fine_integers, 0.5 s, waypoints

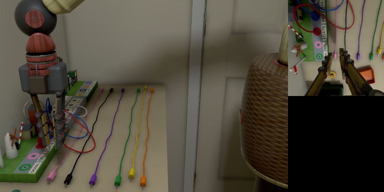R 678 355 94, -1 2 -100, -99 -17 1, 21. Base. Camera 343 902 433, 19 -91 -36, -98 -20 -1
67804,35483,9429,-23929,20154,366,2144,0,0,0

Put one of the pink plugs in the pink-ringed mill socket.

67651,37202,5429,-23054,20489,1012,2143,20,0,-2
